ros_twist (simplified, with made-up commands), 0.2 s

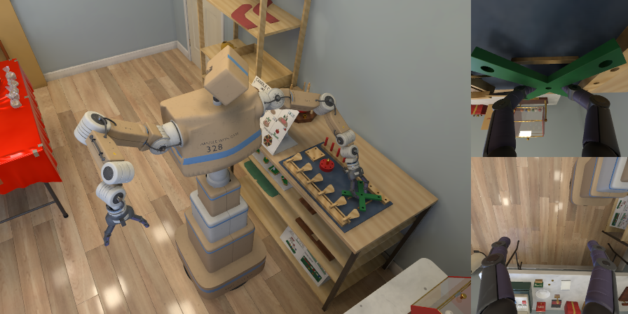R 288 -520 347, 0 0 -100, 0 100 0, 126, tips 0 -74 146, 0 74 147. L 452 593 47, 64 1 -77, -2 100 0, 40, tips 0 27 146, 0 -30 147. Base. Camera 1035 -532 1417, -59 36 -72, 51 86 2

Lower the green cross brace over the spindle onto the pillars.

right_twist: {linear: {x: 0.000, y: 0.000, z: 0.000}, angular: {x: 0.00, y: 0.00, z: 0.00}}
right_gripper: {position: 0.126}
right_thumb: {thumb_x: 0.000, thumb_y: 0.000, thumb_z: 0.000}
right_index: {index_x: 0.000, index_y: 0.000, index_z: 0.000}
left_twist: {linear: {x: -0.130, y: 0.062, z: 0.108}, angular: {x: 0.01, y: 0.00, z: 0.50}}
left_gripper: {position: 0.026}
left_thumb: {thumb_x: 0.000, thumb_y: 0.000, thumb_z: 0.000}
left_index: {index_x: 0.000, index_y: 0.000, index_z: 0.000}
cmd_vel: {linear: {x: 0.000, y: 0.000}, angular: {z: 0.00}}
